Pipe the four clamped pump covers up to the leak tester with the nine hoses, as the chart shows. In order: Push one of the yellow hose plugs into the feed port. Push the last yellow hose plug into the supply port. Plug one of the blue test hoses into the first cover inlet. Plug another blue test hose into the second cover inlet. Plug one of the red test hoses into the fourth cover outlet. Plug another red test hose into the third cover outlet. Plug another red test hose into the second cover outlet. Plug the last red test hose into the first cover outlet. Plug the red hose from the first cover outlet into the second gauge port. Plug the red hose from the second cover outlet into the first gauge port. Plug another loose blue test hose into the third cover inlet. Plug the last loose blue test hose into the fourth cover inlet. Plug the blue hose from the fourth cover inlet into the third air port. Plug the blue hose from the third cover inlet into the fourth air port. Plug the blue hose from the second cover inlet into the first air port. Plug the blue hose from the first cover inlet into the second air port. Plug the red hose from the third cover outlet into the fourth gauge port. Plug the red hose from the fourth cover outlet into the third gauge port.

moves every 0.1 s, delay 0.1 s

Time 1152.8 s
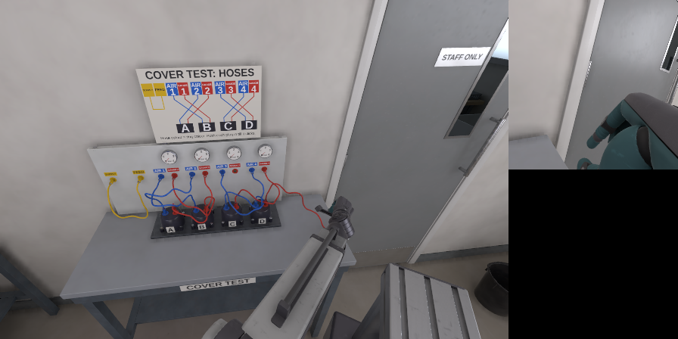C535 R579676427491579561567460563003t515533621i516565622m506536587r491531578l482532570e553644358 E436535

hold
Rr500500499
hold
R499499502501501499500
R499496507504504499500
R500492516508509498500
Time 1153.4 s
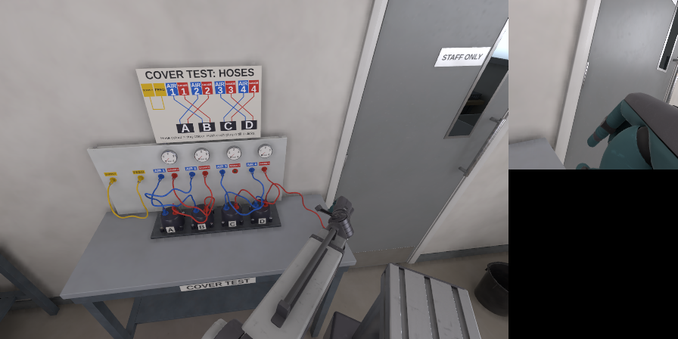C535 R579676428492578562568458561008t515529622i516567623m506536587r491531578l482532571e553645358 E436535

R500488522512514497500
R500487522514517497500
R499489516513517498500
R498492510510513499500
R497495505505507499500
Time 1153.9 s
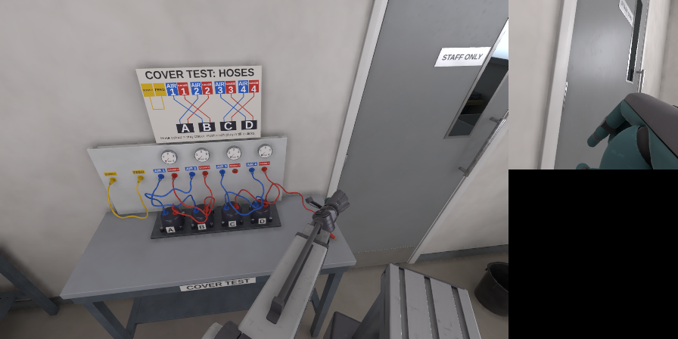C535 R580671437511565575577447535008t515529622i516567623m506536587r491531578l482532571e544649366 E436535

R498497502502503500500
hold
hold
hold
R495500499507508505500
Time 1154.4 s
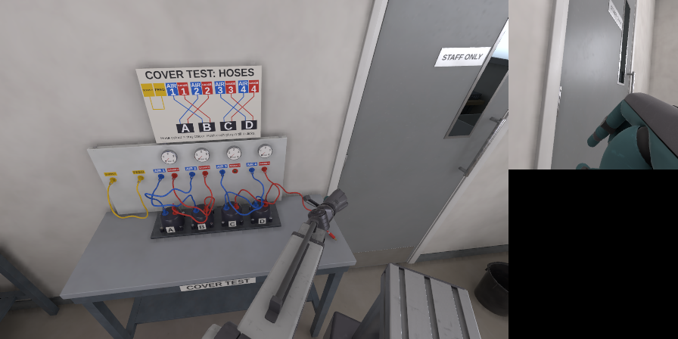C535 R580669438516561578579445527008t515529622i516567623m506536587r491531578l482532571e541650368 E436535

R491502496514517511500
R488507491517521515500
R489511486516521517500
R490511481514522518500
R490510477513523518500
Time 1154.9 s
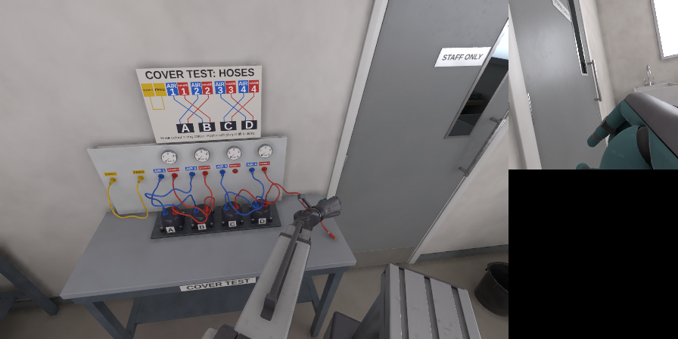C535 R577672434529547584592464489008t515529622i516567623m506536587r491531578l482532571e530654371 E436535

R489508473512523518500
R489506471512523517500
R490504470510523516500
R491503471509522515500
R492503477507520514500
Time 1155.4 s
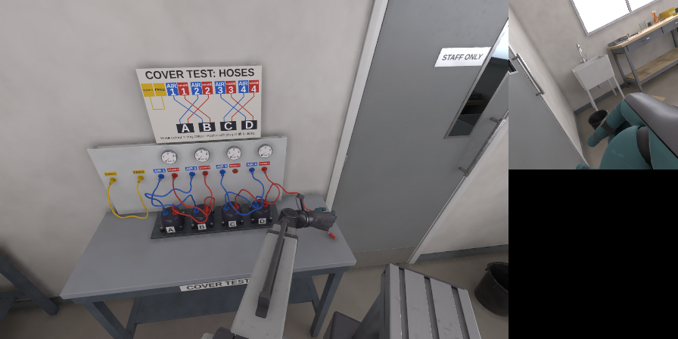C535 R573676419549541577585498447008t515529622i516567623m506536587r491531578l482532571e518652371 E436535

R493504483506519513500
R495505490505518513500
R496506494504518512500
R498506498504518512500
R498507501503518512500
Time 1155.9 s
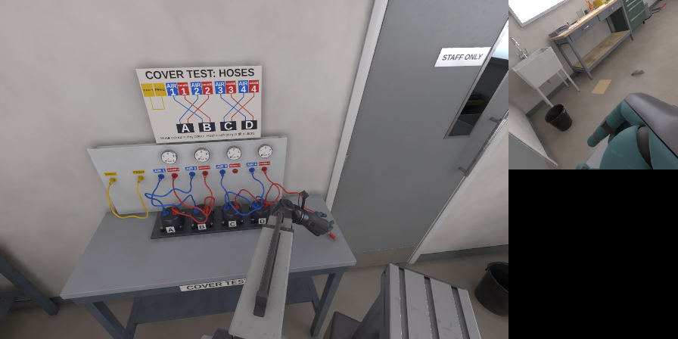C535 R571679411562547562560522423008t515529622i516567623m506536587r491531578l482532571e515647376 E436535

R499508503503518512500
R499508505502518512500
R500508505501518513500
R501507505500517513500
R501507504499517512500
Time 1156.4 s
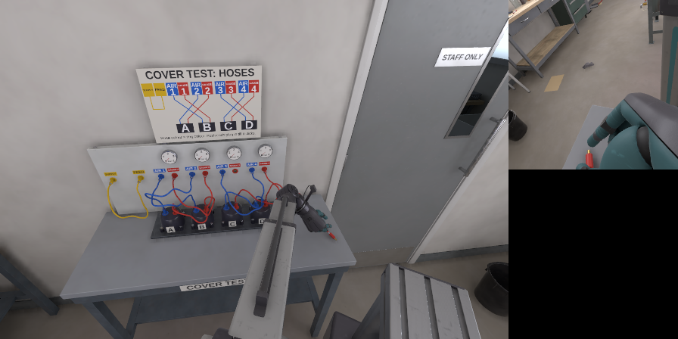C535 R571683413568560543526535410008t515529622i516567623m506536587r491531578l482532571e520643391 E436535

R500508504498518512500
R500508505498518513500
R501507505497517513500
R502507504497516513500
R502508504496516513500
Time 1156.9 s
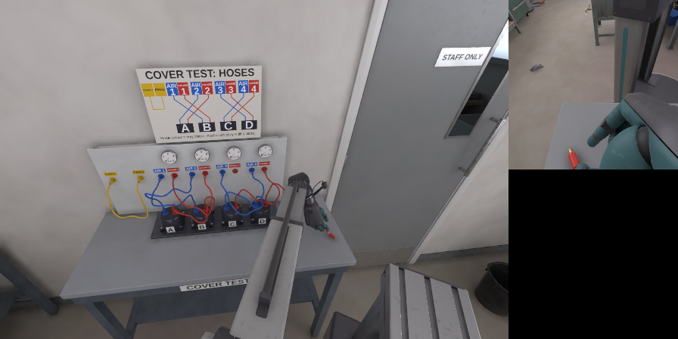C535 R572688414563574521492534406008t515529622i516567623m506536587r491531578l482532571e532640406 E436535

R502508504495516514500
R501507505494515514500
R501505504495512511500
R501504503496509508500
R500502500497505505500
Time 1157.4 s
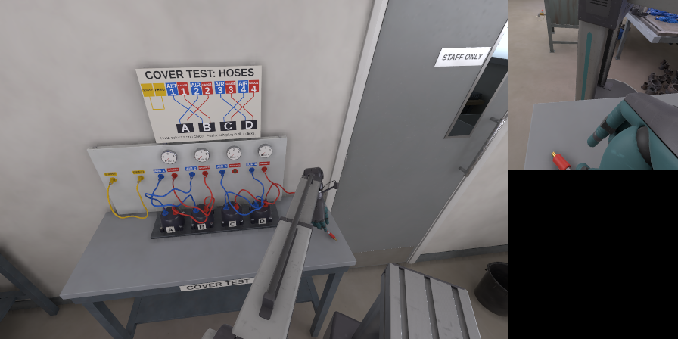C535 R572693415546589498459519411008t515529622i516567623m506536587r491531578l482532571e548641419 E436535

hold
hold
hold
R504506500499501500500
R510513500498502500500
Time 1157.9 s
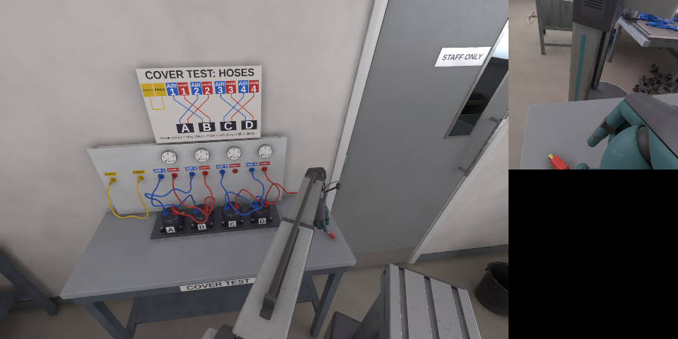C535 R572694415543590494455516412008t515529622i516567623m506536587r491531578l482532571e551642421 E436535

R514517500497502500500
R515519500497502500500
R511517500
R506514500
R502511500
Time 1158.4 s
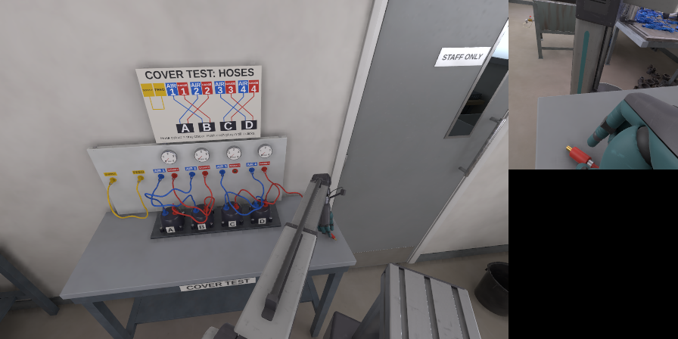C535 R579703415542590489452512413008t515529622i516567623m506536587r491531578l482532571e558651424 E436535

R501509500
R500505499
R499502499
hold
hold
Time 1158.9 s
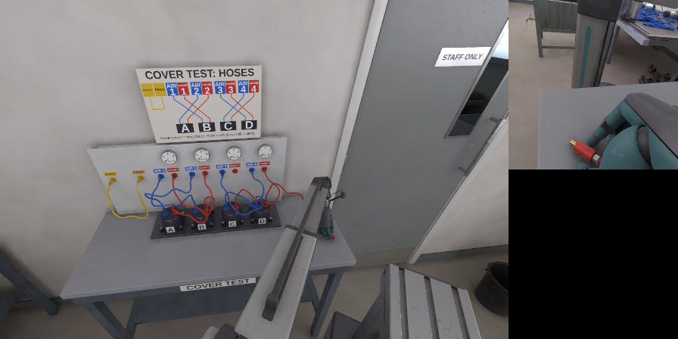C535 R580707415542590489452512413008t515529622i516567623m506536587r491531578l482532571e559655424 E436535

R499499500499500499500t500502500i500498500
R499499500499500498500t500505500i500494499
Rt500505500
R499499499t500505500
Rt500505500i500501500
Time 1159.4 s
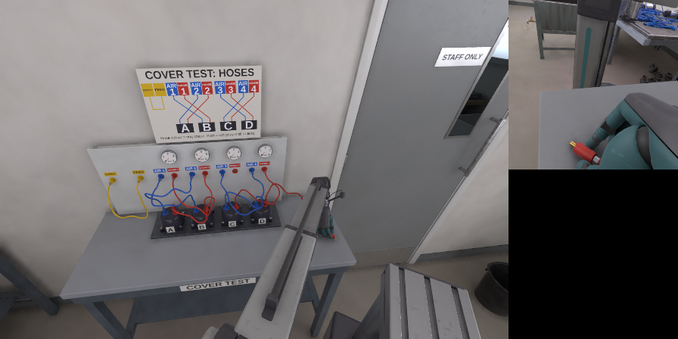C535 R580707415544589488453512413002t515533622i516562622m506536587r491531578l482532571e559655424 E436535

Rt500501500i499504501
Rt501507497i501496499m500499498r500499498l501500499
Rt502515493i502486496m500498496r500499496l502499496
Rt502520491i503480494m500498496
Rt502517493m500498496r500499496l502499496
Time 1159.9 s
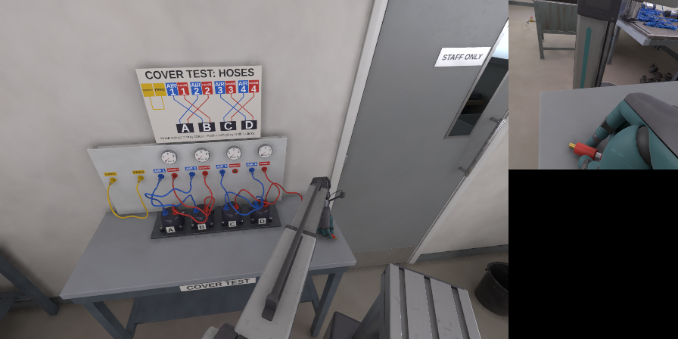C535 R580707415544589488453512413000t516538621i516562622m506535585r491531576l482531568e559655424 E436535

Rm500498496r500499496l502499496
Rt502516493m500498496r500499496l501499496
Rm500499496r500499496l501499496
Rm500499496r500499496l501500497
R499498499m501499496r500499496l501500497
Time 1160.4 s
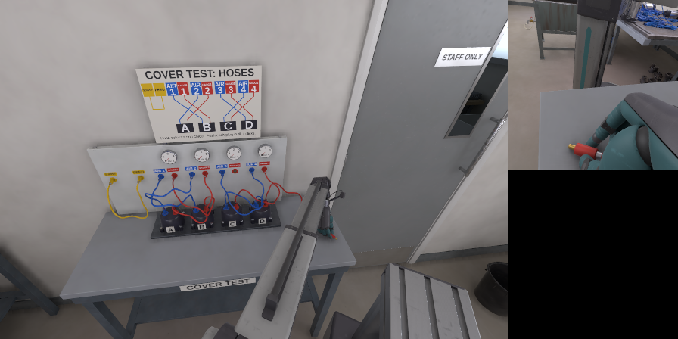C535 R580707415544589488453512413000t515538620i516562622m506533579r492529571l484530562e559655424 E436535

R499496499m501499496r500499496
R499493499m500499496r500499496l500500498
R499490500m500499496r500500496l500501499
R499490500
R498493500m500500497r500500497l500501499
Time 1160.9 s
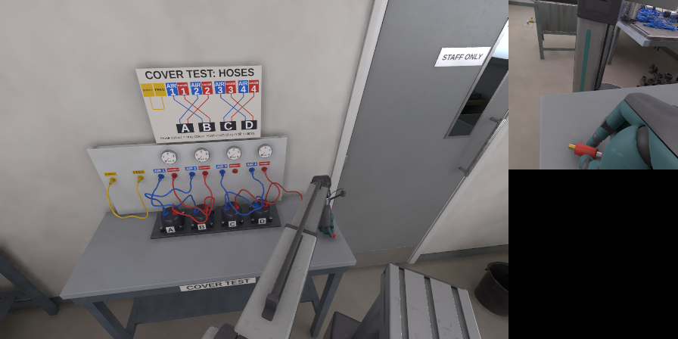C535 R580704415544589489453512413000t515538620i516562622m507532574r492528567l483530558e559653424 E436535

hold
hold
Rm500501498r500500497
Rt503520490i504477492m500501499r500501498
R499497499t505532481i507465484l501500501
R499495499t506535478i508461481
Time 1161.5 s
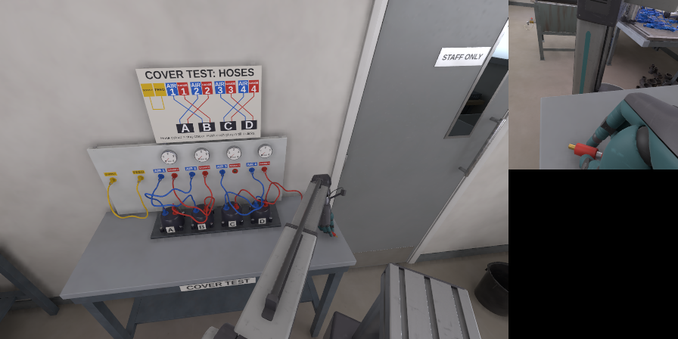C535 R580703415544589488453512413000t515539620i516562622m507533570r492528565l483531557e558652424 E436535

R499494500i508461480
R499494500
R499494499r499500498
R499495499501500499500
hold
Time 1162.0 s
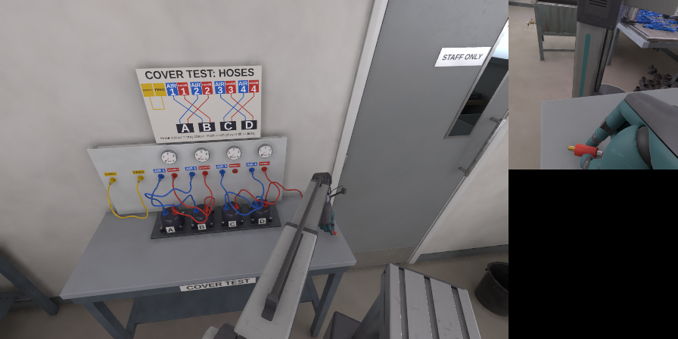C535 R580700415544589488453512413000t515540620i516561622m507533570r492529565l483531557e559650424 E436535

hold
hold
Ri507463482m500500499r500500498l501499506
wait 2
Rl502500506
Rl502500506
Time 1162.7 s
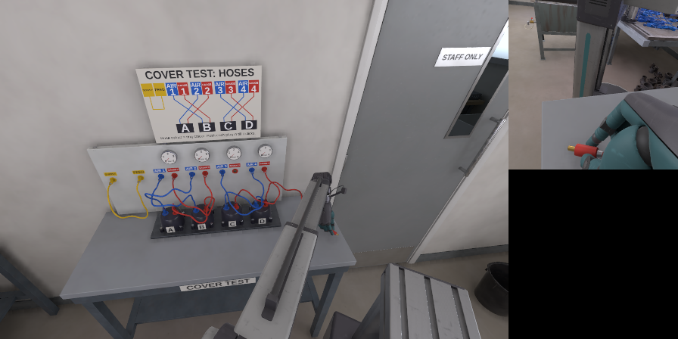C535 R580700415544589489453513413000t514540620i516562622m507533570r492529565l483530560e558649424 E436535

hold
hold
hold
hold
R494488500503497500500
R489476501506493500500
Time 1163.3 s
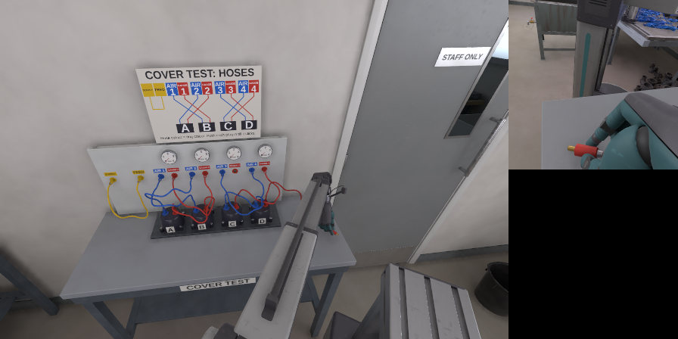C535 R580700415544589489453513413000t514540620i516562622m507533570r492529564l483529566e558649424 E436535

R483464501509489499500
R479456501511486498500
R475450501513484497500
R471448503514483497500
R468449504514481497500
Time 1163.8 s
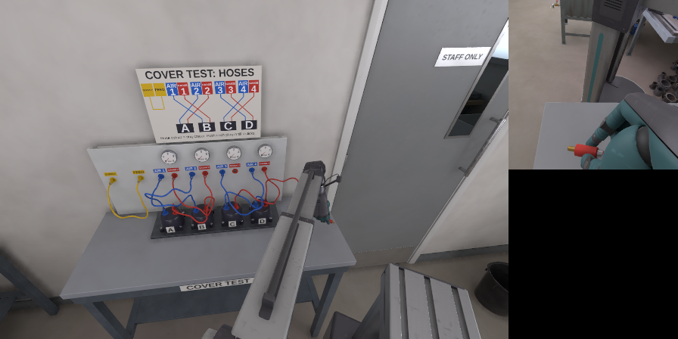C535 R573684416545588510469526409000t514540620i516562622m507533570r492529563l483529566e544629413 E436535

R467451505513481496500
R466452505512481496500
R466452506512480496500
R466453506512480495500
R465454506512480494500
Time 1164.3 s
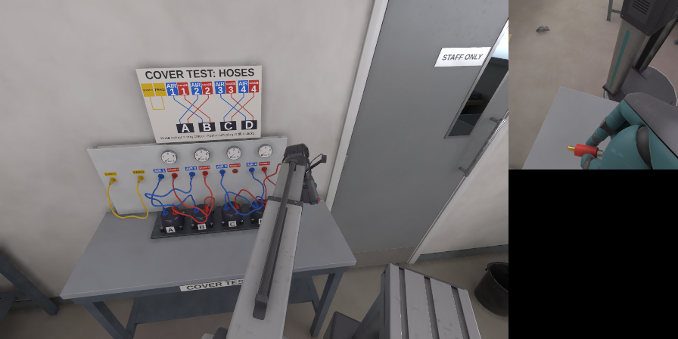C535 R555654421539578549506551414000t514540620i516562622m507533570r492529563l483529566e523606397 E436535

R462457506512480494500
R459459507511479494500
R456462508510479494500
R455464508510479493500
R455465508510479493500
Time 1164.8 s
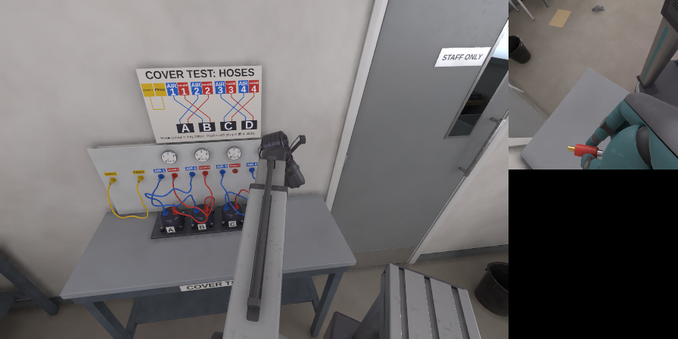C535 R537633425525563573537563432000t514540620i516562622m507533570r492529563l483529566e505591382 E436535

R454467508509479493500
R450475509508478493500
R446486509506478493500
R444497509503478492500
R443505509502478492500
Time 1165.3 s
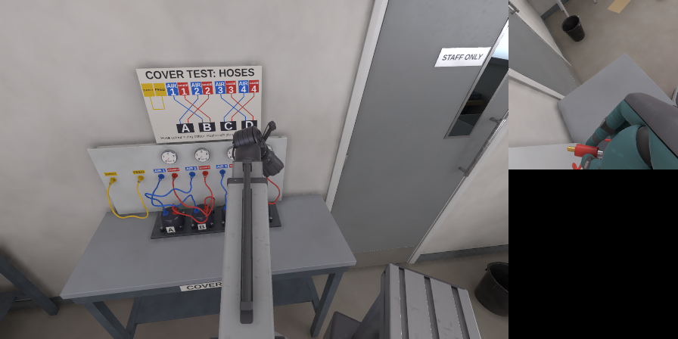C535 R508617430499549587568564465000t513540620i516562622m507533570r492529563l483529566e488586371 E436535

R444511510501479492500
R448516510500479492500
R461527512497482492500
R475538514495486492500
R484545516494488492500
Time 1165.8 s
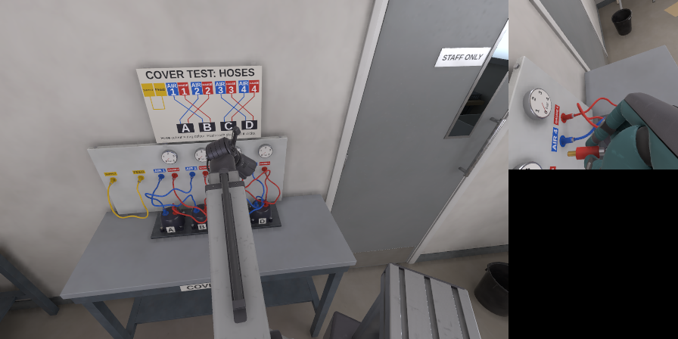C535 R481623435475550583585553494000t510541619i517561622m507533570r492529563l483529566e473593370 E436535

R488546516494489492500
R491540518494490493500
R493533520495492493500
R495527521496494494500
R495523522497494495500
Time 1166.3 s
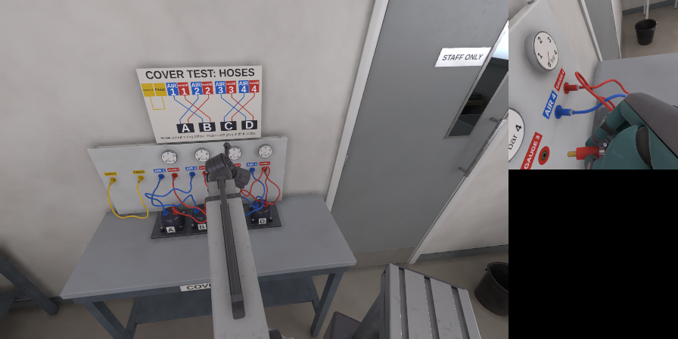C535 R475643442468561573591541505000t510541619i517561622m507533570r492529563l483529566e470609379 E436535

R496519521498495496500
R497515517498496497500
R498508510
hold
hold
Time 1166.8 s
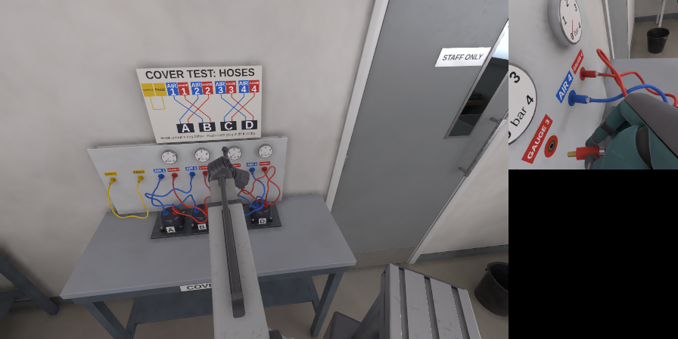C535 R473654452467567567593535512000t510541619i517561622m507533570r492529563l483529566e469615389 E436535

hold
R499500501499502500500
R498500502499504500500
R497500502498506500500
R497500501498506500500
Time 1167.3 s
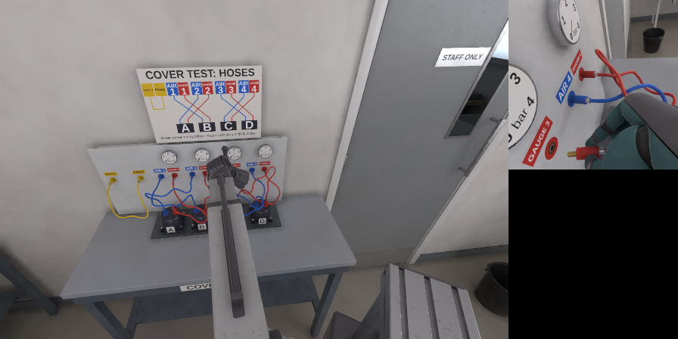C535 R473654453469567567593535508000t510541619i517561622m507533570r492529563l483529566e468615390 E436535

R497499502498506500500
R497499502498506500500
R497500502498506500500
R498500502498506499500
R498499502498506499500
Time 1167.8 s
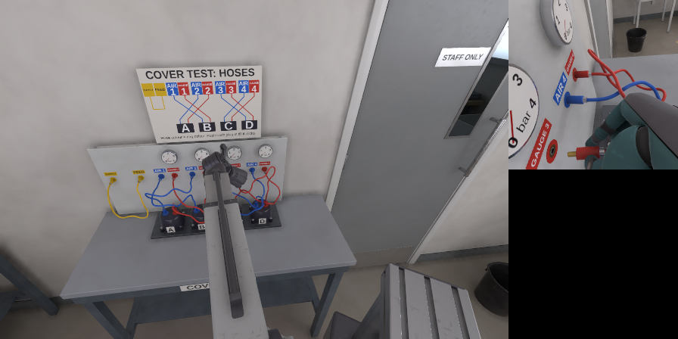C535 R473655454477570567594535496000t510541619i517561622m507533570r492529563l483529566e464614393 E436535

R497499502499506499500
R497500501499505500500
R497500501498505500500
R497500502498506499500
R498500502499506499500
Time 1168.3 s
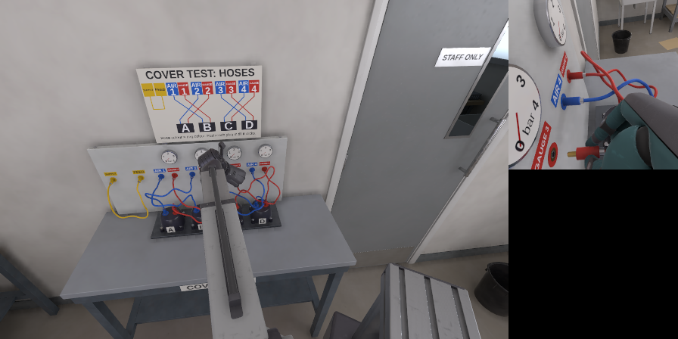C535 R472654454484572567593534486000t510541619i517561622m507533570r492529563l483529566e460613397 E436535

R498500501
hold
hold
hold
R499500505
R498500510499500500500
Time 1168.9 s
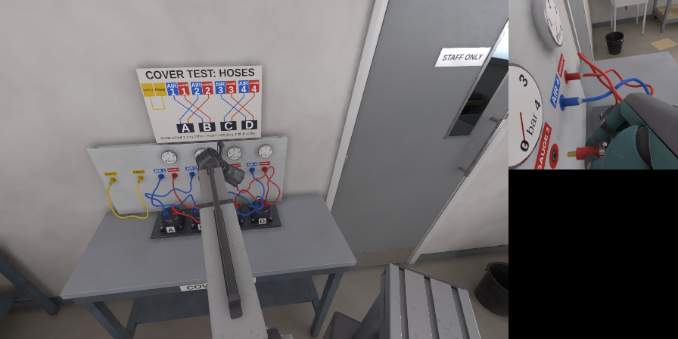C535 R472654455487573568593533482000t510541619i517561622m507533570r492529563l483529566e458613399 E436535

R497500511
R497499509
R498500507
R498500505
hold
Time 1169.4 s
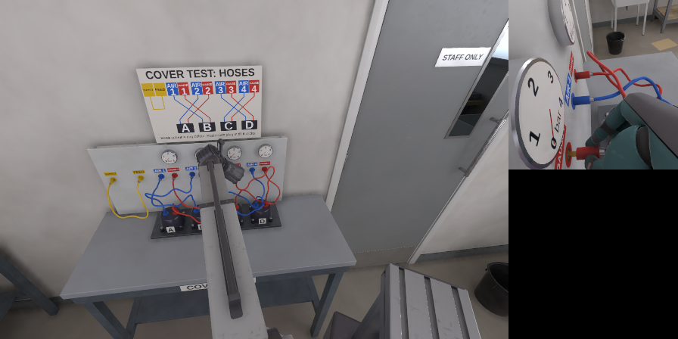C535 R471654459487573567593533481000t510541619i517561622m507533570r492529563l483529566e457613404 E436535

hold
hold
R499500503
R498500505
hold
hold
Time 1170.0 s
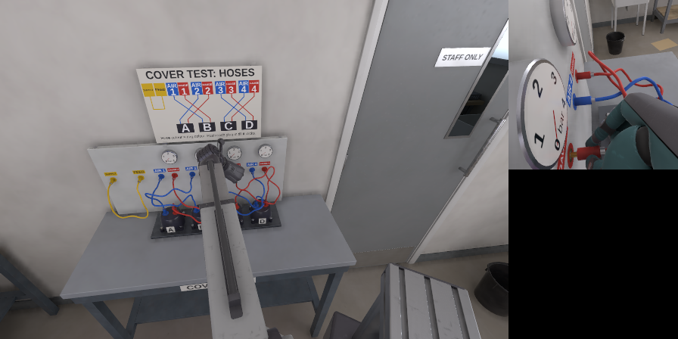C535 R472654460487573567593533481000t509542619i517561622m507533570r492529563l483529566e457613406 E436535

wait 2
R497501503
R497501504
R497501505
R497500506
hold
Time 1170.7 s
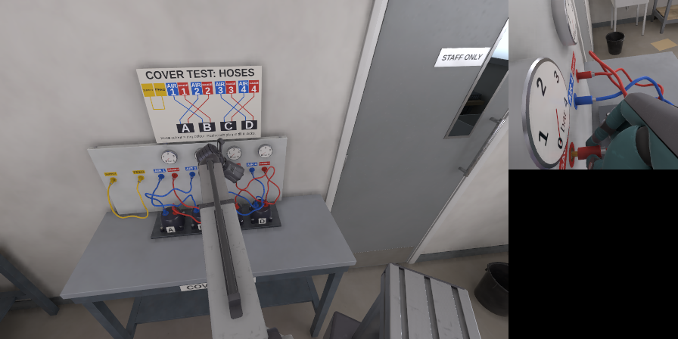C535 R471654461488573567593533481000t508542618i517562622m507533570r492529563l483529566e457613406 E436535

R497501505
hold
hold
Rt508487504i498502500m499504517r499503516l500502503
Rt510481504i498506500r498504518
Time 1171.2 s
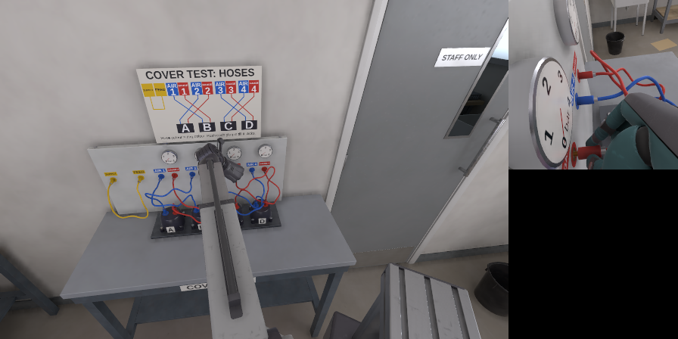C535 R471654461488573567593533481000t508543618i517562622m507533570r492529563l483529566e456613407 E436535

Rt512479504m500501508r498504518
Rt505486502i498505500m500501503r499502506l501501501
Rt501493501i499502500m500501502r500500499l500502502
Rt501495502i500500501m500501503
Rm500501502r501499497
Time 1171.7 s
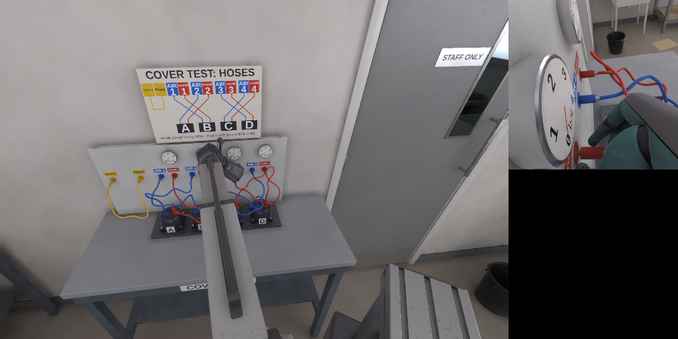C535 R471654462487573567593533481009t516528621i515568622m507535583r491532581l483531569e457613407 E436535

Ri500499500m500500501
Ri500499500
hold
Rt501496501
R499500500
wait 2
R499499499
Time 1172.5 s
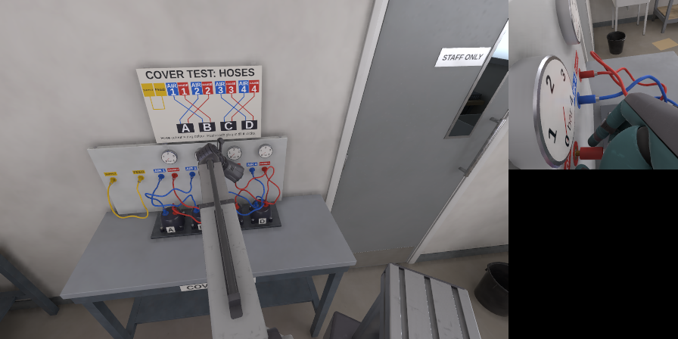C535 R471654462487573567593533482010t515527622i515567623m506536587r492532579l482532570e457613407 E436535

R500496498t501497501
R502491497
R504487495t499501500
R505484494t499503499
R505483494t499504499
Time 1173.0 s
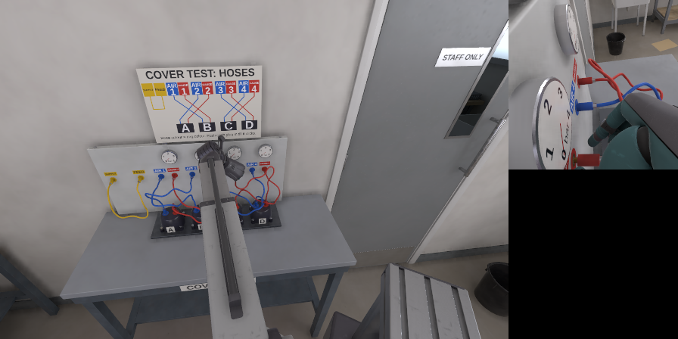C535 R473650460487573567593533482012t516525623i515567623m506536587r492532579l482532570e458610405 E436535

R503487495
hold
hold
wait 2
R499499500t506499500i504501500m499496504r499497505l502497502
Ri506501500m499501508r499502510l501498504
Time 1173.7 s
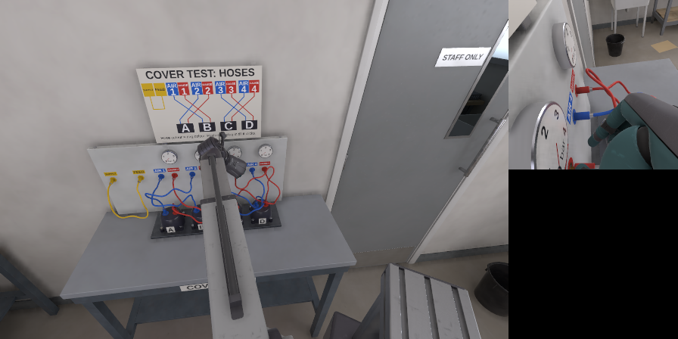C535 R474646458487573567593533482009t515528622i515567623m506536587r492532579l482532570e459606403 E436535

Ri505500500m499512515r498510516l498505511
Rm499514515r498512515l496508513
Rm500515514r498513514l496509513
Rm500517512r499515513l498509510
Rm499516511r499517512l499507508
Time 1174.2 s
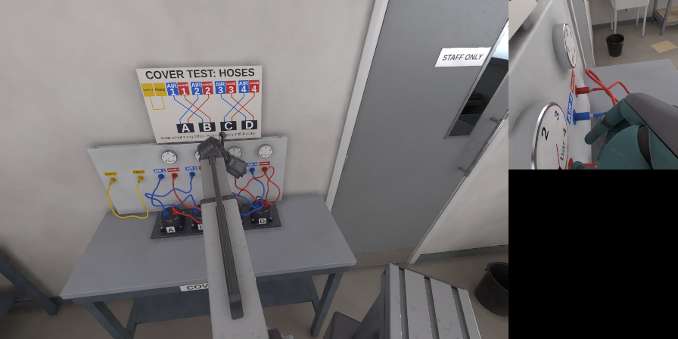C535 R474646458487573567593533482016t521527622i521567623m505548605r489542597l479537584e460605403 E436535

Rm499514509r499516510l500506507
Rm500509506r499512507l500504505
Rm500507505r500509506l500504505
Rm500506505r500507505l500504505
Rm500506504r500506504l499504504
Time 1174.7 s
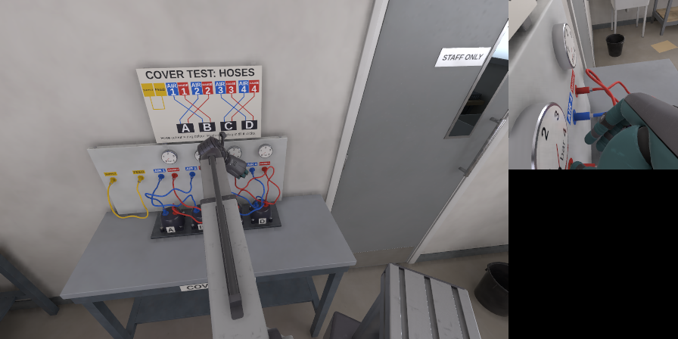C535 R474646458487573567593533482025t521527622i521567623m504567618r488563612l478546595e460605403 E436535

R498501500m500505503r500506504l499504504
R498504498504500499500r500507504l499505504
R498507495509499499500l500505504
R497510493513498499500l499505503
R497511492514497499500l499505503
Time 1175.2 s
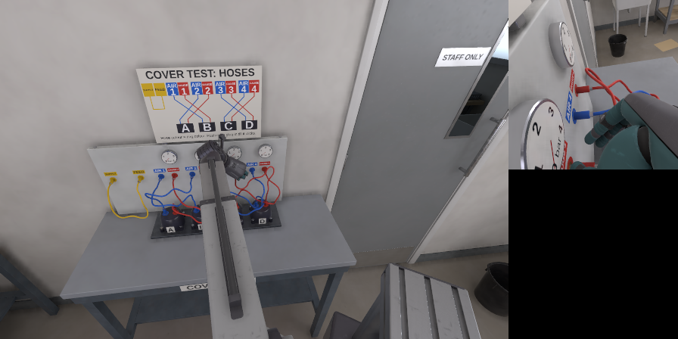C535 R474647458488571570593533483029t521527622i521567623m504574622r488572619l477552601e459609400 E436535

R498512492515496500500l499505503
R498512492514496501500l499505502
R497512492512496501500l498506502
R496511494511495501500l497507502
R497511497510496501500l497506502
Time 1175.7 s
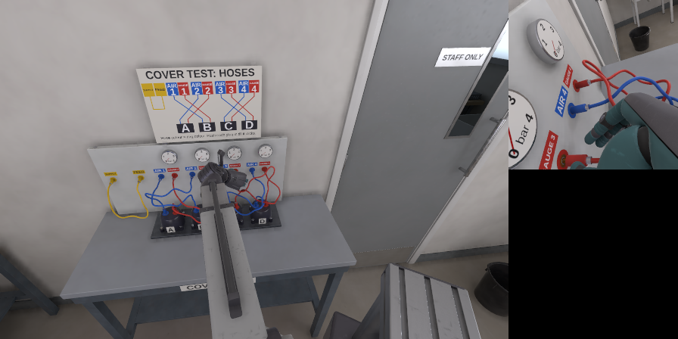C535 R473652455483551584593536497029t521527622i521567623m504574622r488574619l478559605e461621386 E436535

R497510500508496501500l497505502
R497509502507496502500l496506502
R497509501506497502500l495507501
R498506501503498501500l495509501
R498504501l494511501
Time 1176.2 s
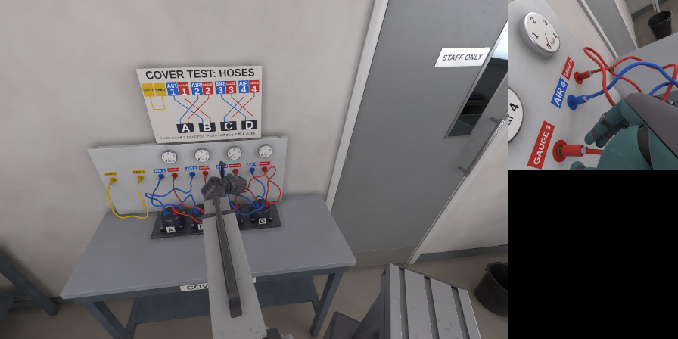C535 R471657454474535590592538511029t521527622i521567623m504574622r488575620l479564607e464630380 E436535

R499502501500500500500r499499500l495508501
Rl495509500
R500502501l495510500
hold
R501505501
R502508501
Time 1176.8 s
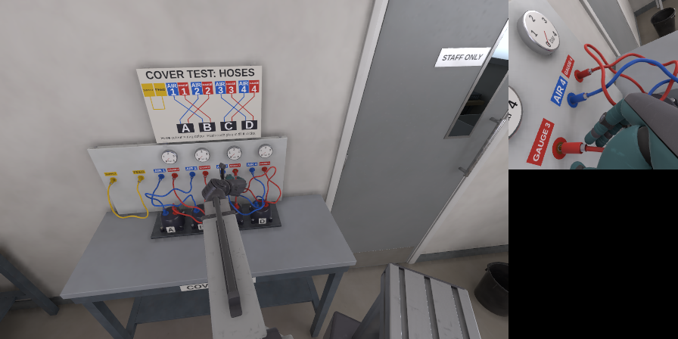C535 R471657454473534590592538513029t521527622i521567623m504574622r488577620l477567607e464631380 E436535

R502507501
hold
hold
Rt500514500i500487498
Rt501518498i500485497
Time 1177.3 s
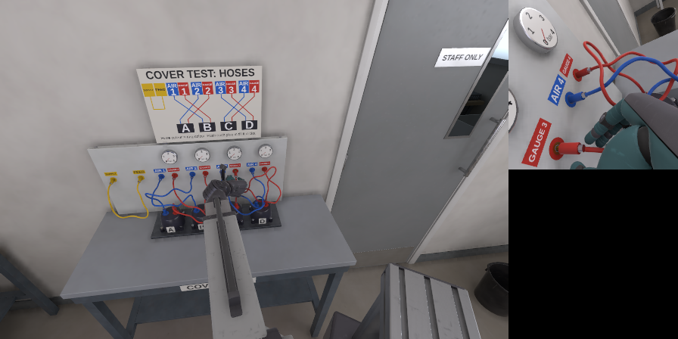C535 R471658454473534590592538513029t521527622i521567623m504574622r489575620l477567608e464632380 E436535

Ri500485497
hold
hold
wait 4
R499502503
R499502505
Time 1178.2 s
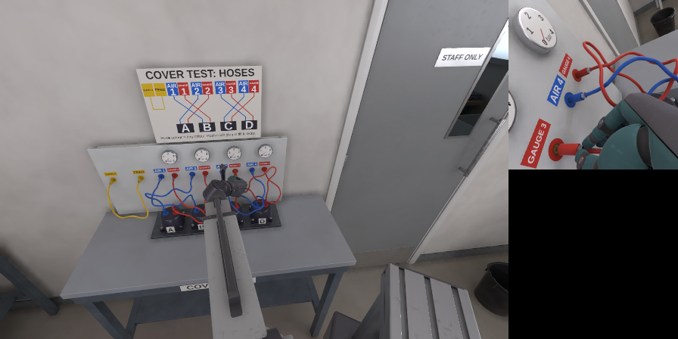C535 R471658454474534590592538512010t522541621i521558622m504574622r489574620l477566608e464632380 E436535

R499501505
R499499504t501505498
R499498505t502507497i500491497
R499497505t504510496i500489497
R499498505t505512494
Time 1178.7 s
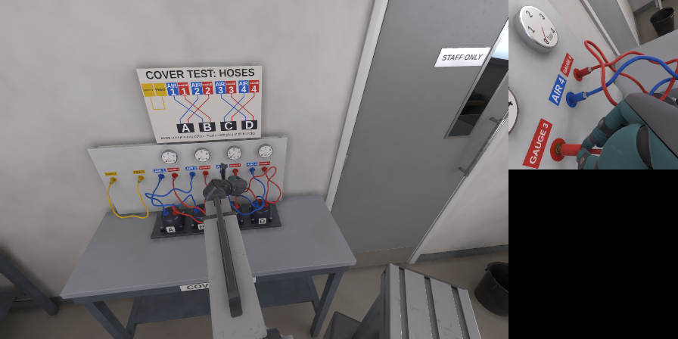C535 R472658455474535590592538512009t520542621i521558622m504574622r488576620l476567608e464631382 E436535

R499499506t506513493
Rt507515492
Rt508516492
R498500506
hold
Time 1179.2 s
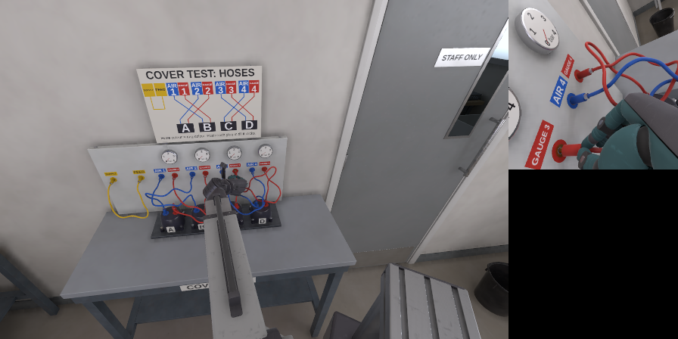C535 R472657456474535590592538512007t521544620i522557622m504574622r488576620l476567608e464631382 E436535

hold
Rt499499501
Rt500489503i500503501
Rt502472502i500510501
Rt506470501i499510501
